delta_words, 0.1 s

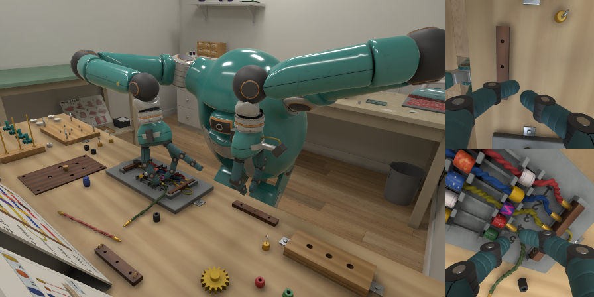R -144 384 647, 19 96 -21, 98 -20 -1, 58, tips 0 -19 152, 12 8 145, -12 103 128. L 67 341 540, 4 100 6, -61 7 -79, 48, tips 0 9 145, 12 -9 146, -12 -103 128. Base. Camera 434, 2 42 91, 100 -4 0

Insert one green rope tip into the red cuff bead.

R left 3 tipaway 3 cw 8 open 11t500489500i500500500m500500500 L left 1 tipaway 0 open 1t500500500i500500500m500500500 B500500500
